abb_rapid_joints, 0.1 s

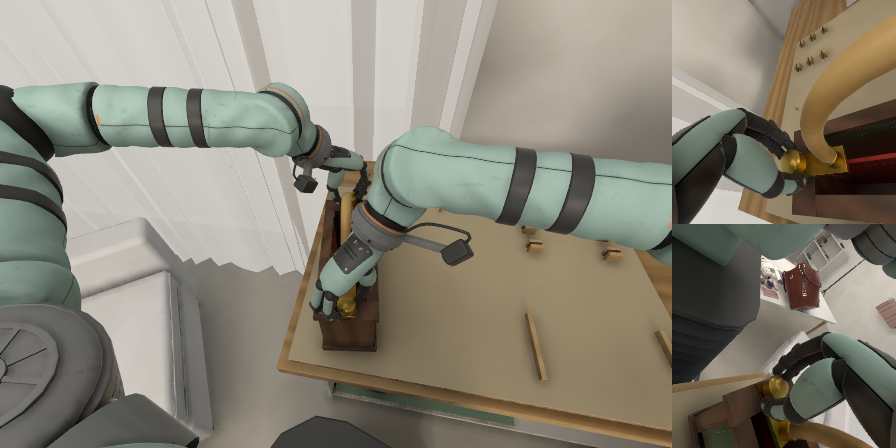R joints 99 19 -76 93 144 -77 -38, 301 132 167, -1 0 -100, -83 56 1, 25, tips 13 20 104, 20 58 105, 6 58 105. L joints 81 84 -74 121 91 -54 43, 489 218 166, 0 0 -100, -83 56 0, 24, tips 13 -21 105, 20 -57 105, 5 -57 106. Torso joints 226. Base. Head 27 42. Camera 143 40 546, 56 34 -76, 45 -89 -7
T_ROB_R: MoveAbsJ [98.9,19.3,-76.3,93.4,143.8,-76.9,-38.3], vmax, fine, tool0;
T_ROB_R: g_MoveTo 25.4;
T_ROB_R: Set_thumb [12.7,19.9,104.3];
T_ROB_R: Set_index [20.0,58.1,105.2];
T_ROB_R: Set_middle [5.7,57.8,105.1];
T_ROB_L: MoveAbsJ [80.5,83.8,-73.5,120.8,90.7,-53.8,43.3], vmax, fine, tool0;
T_ROB_L: g_MoveTo 23.6;
T_ROB_L: Set_thumb [12.5,-21.1,104.6];
T_ROB_L: Set_index [20.3,-57.2,105.3];
T_ROB_L: Set_middle [5.1,-57.3,105.5];
Set_torso [225.9];
Set_base [0.0,0.0,0.0];
Set_head [27.1,41.9];

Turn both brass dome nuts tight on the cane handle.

T_ROB_R: MoveAbsJ [98.9,19.2,-76.4,93.4,143.9,-77.1,-38.2], vmax, fine, tool0;
T_ROB_R: g_MoveTo 17.7;
T_ROB_R: Set_thumb [12.7,23.9,104.2];
T_ROB_R: Set_index [20.0,53.1,105.2];
T_ROB_R: Set_middle [5.7,52.8,105.1];
T_ROB_L: MoveAbsJ [80.6,83.8,-73.5,120.9,90.3,-54.1,44.4], vmax, fine, tool0;
T_ROB_L: g_MoveTo 5.8;
T_ROB_L: Set_thumb [12.5,-26.1,104.6];
T_ROB_L: Set_index [20.3,-52.2,105.3];
T_ROB_L: Set_middle [5.1,-51.3,105.5];
Set_base [0.0,0.2,0.0];
Set_head [26.9,42.0];
